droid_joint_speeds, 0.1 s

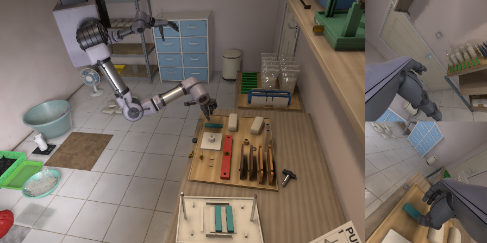R joints 10 13 97 38 -78 -64, 513 -278 91, 20 -13 -97, 46 89 -2, 36, tips 15 21 124, 23 72 125, 5 72 125, -11 40 66, -27 37 59. L joints -8 51 132 19 -57 39, 499 380 347, 43 0 -90, -90 0 -43, 96, tips 15 12 123, 26 -105 124, 5 -106 125, -16 -106 122, -40 -102 103. Torso joints 558. Base. Camera 123 -1271 872, 19 77 -61, 95 -30 -8

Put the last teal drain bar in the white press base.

[-0.08, -0.07, -0.11, -0.05, 0.15, -0.11, 0.62, 0.000, 0.000, 0.000, 0.000, 0.000, 0.000, 0.000, 0.000, 0.000, 0.000, 0.000, 0.000, 0.000, 0.000, 0.000, -0.03, 0.04, 0.00, -0.01, 0.02, 0.04, 0.00, 0.000, 0.000, 0.000, 0.000, 0.000, 0.000, 0.000, 0.000, 0.000, 0.000, 0.000, 0.000, 0.000, 0.000, 0.000, -0.001, 0.000, 0.000, 0.00]
